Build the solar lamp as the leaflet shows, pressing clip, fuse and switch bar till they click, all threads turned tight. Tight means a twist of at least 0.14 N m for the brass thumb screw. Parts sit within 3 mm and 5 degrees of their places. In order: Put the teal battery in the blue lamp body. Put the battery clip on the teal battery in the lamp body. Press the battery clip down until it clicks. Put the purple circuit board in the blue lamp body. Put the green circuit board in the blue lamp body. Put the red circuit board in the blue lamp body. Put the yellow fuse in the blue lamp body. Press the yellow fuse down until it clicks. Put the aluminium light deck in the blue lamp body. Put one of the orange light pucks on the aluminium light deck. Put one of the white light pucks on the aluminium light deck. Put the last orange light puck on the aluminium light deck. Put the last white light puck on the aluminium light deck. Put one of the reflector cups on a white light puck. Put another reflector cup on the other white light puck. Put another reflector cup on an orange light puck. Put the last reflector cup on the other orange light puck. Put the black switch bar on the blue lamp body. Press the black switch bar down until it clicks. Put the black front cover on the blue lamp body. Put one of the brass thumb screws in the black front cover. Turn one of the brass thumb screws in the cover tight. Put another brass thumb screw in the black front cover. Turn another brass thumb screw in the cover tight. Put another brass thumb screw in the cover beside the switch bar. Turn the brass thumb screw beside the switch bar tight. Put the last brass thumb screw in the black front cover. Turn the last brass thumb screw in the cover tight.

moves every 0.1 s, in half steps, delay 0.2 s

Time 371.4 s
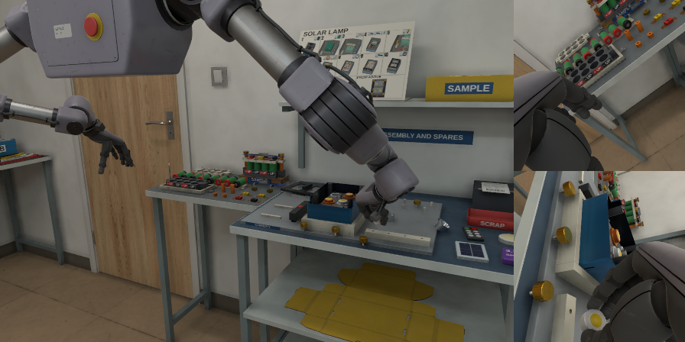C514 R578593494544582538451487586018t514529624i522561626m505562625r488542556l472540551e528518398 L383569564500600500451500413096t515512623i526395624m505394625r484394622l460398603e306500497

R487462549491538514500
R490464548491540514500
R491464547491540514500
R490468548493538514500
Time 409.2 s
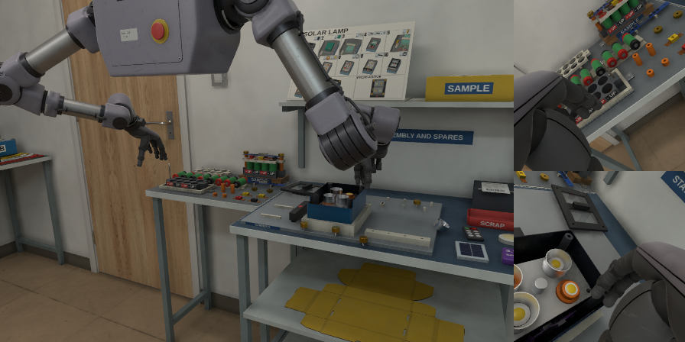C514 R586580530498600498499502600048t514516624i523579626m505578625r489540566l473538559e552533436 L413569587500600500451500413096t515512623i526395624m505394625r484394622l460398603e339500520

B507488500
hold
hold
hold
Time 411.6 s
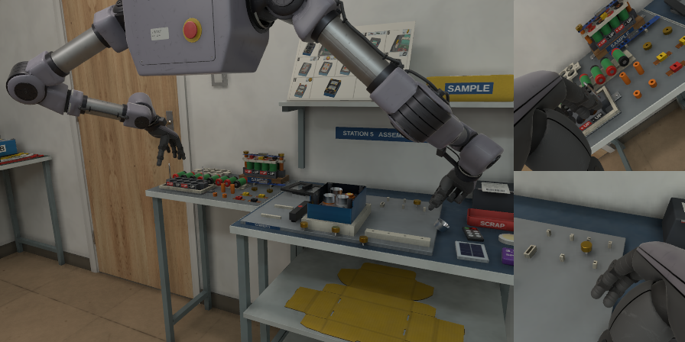C514 R629595512452585522558512581048t514516624i523579626m505578625r489540566l473538559e579520439 L424569587500600500451500413096t515512623i526395624m505394625r484394622l460398603e347500520

hold
hold
hold
R499522502494498495500
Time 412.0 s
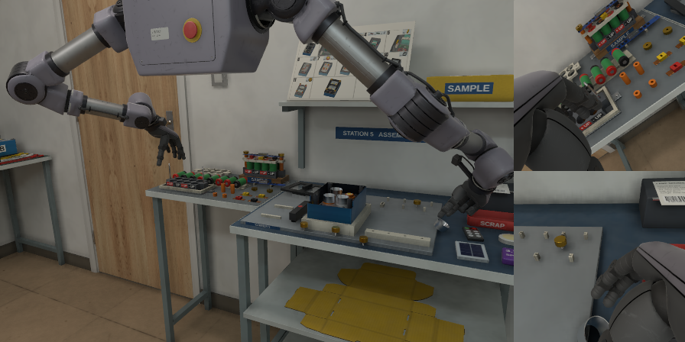C514 R633599510448581528564514576048t514516624i523579626m505578625r489540566l473538559e580521443 L424569588500600500451500413096t515512623i526395624m505394625r484394622l460398603e347500520

R498542504488496492500
R497544505
R499534502495498497500
R503518499
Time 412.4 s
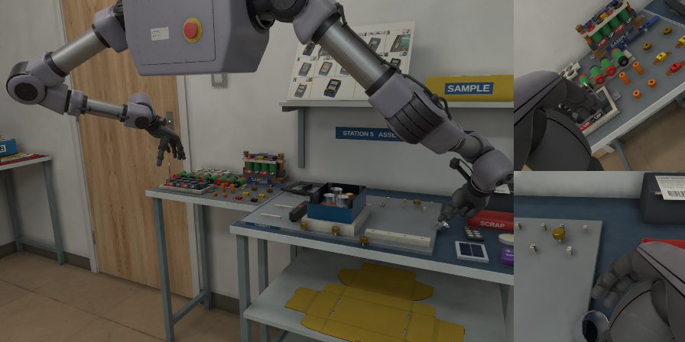C514 R633604510451584524563516576048t514516624i523579626m505578625r489540566l473538559e579524448 L423569588500600500451500413096t515512623i526395624m505394625r484394622l460398603e347500520

hold
hold
hold
Rt501504500i500496500m500497500
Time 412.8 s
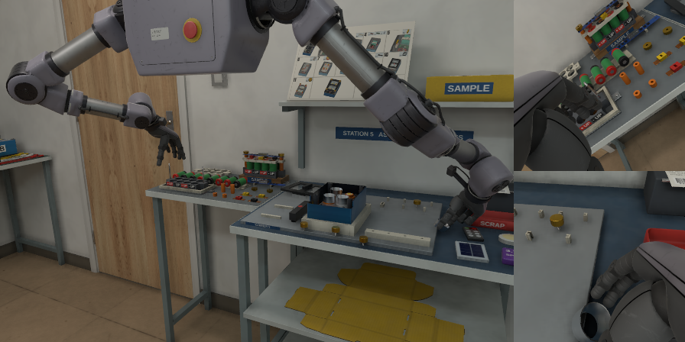C514 R633607510451584522562516576048t514516624i523579626m505578625r489540566l473538559e578524450 L424569588500600500451500413096t515512623i526395624m505394625r484394622l460398603e347500520

Rt501505500i499494500m500495500
Rt500505500
Rt500505500i499494500m500496500
Rt500504500i499494500m500496500
Rt500504500i499494500m500496500
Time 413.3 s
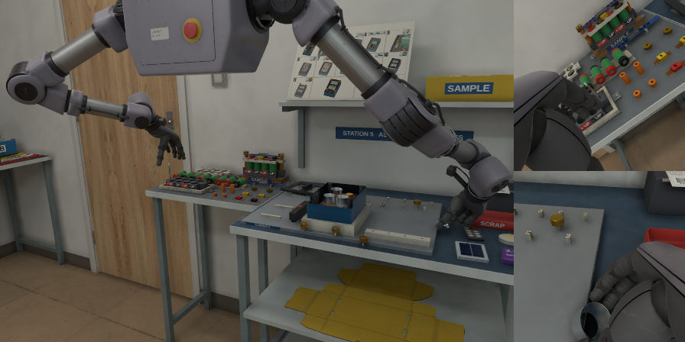C514 R633607510451584522562516576038t515520624i523573626m505574625r489540566l473538559e578524450 L424569588500600500451500413096t515512623i526395624m505394625r484394622l460398603e347500520

Rt500504500i499494500m500496501
Rt500500499i500499499m500496500
Rt500499500m500495500
Rt500503499i500496499m500499499
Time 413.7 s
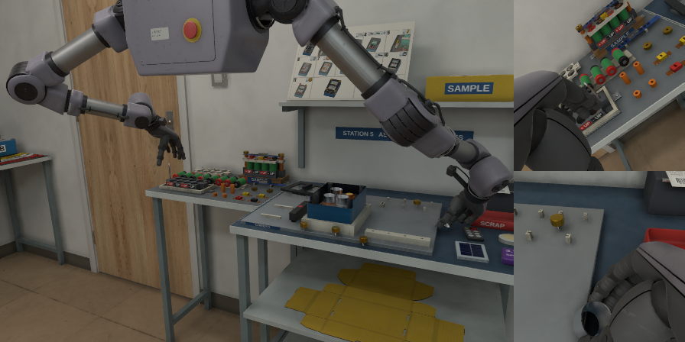C514 R633607510451584522562516576032t515522625i522568626m505569626r489540566l473538559e578524450 L424569588500600500451500413096t515512623i526395624m505394625r484394622l460398603e347500520

Rt501509499i499494499m500499499r500500499l500500499
Rt501512498i499494499m500499499r500500497l500500497
Rt501509498
Rt501508499m500497500r500500497
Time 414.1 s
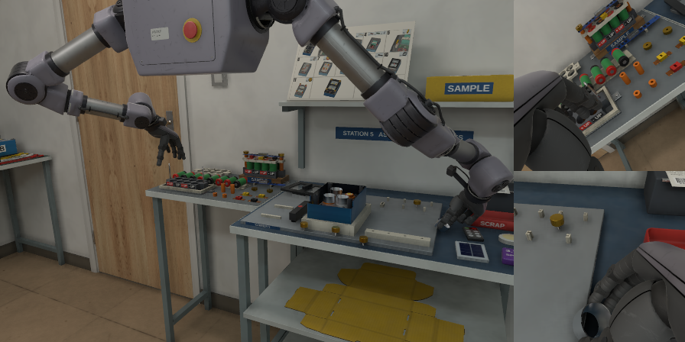C514 R633607510451584522562516576031t515522624i522567625m505568625r489540565l473538559e578524450 L424569588500600500451500413096t515512623i526395624m505394625r484394622l460398603e347500520

Rm500497499r500500497l500500498
Rl500500498
Rt501509499r500500497l500500498
R500486500l500501498
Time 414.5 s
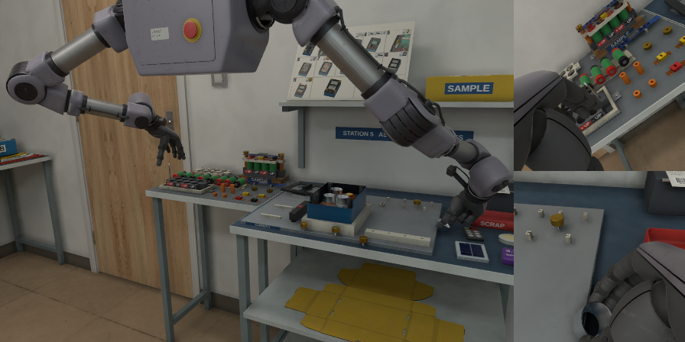C514 R633607510451584522562516576030t515522624i522567625m505568625r489540561l473538556e578524450 L424569588500600500451500413096t515512623i526395624m505394625r484394622l460398603e347500520

R501458498t501509498i499494499r500501498
R501434498r500501498l500501498
R501426498t501510498
R500428500i499493498m500497499r500501498l500501498
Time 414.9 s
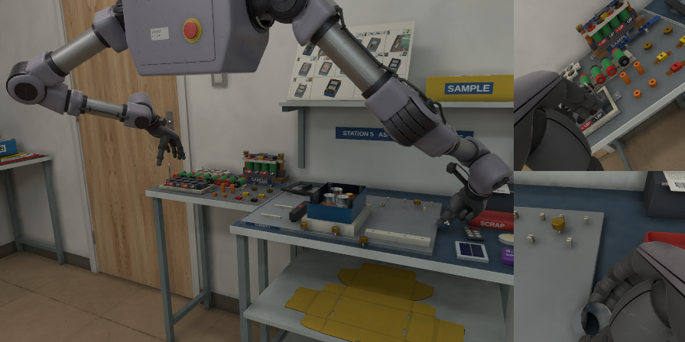C514 R633602510451584522563516576030t515523625i522567626m505568625r488541559l473539554e579522443 L423569588500600500451500413096t515512623i526395624m505394625r484394622l460398603e347500520

R500428500
R500428500
R500428500r500501499l500501499
R499442502
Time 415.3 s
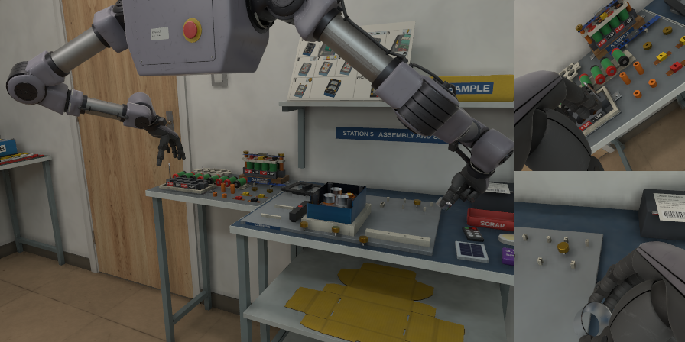C514 R633587510451585522563516576030t514523624i522567625m505568625r488542557l472540552e582513433 L424569588500600500451500413096t515512623i526395624m505394625r484394622l460398603e347500520

R500470500
hold
hold
R500500500
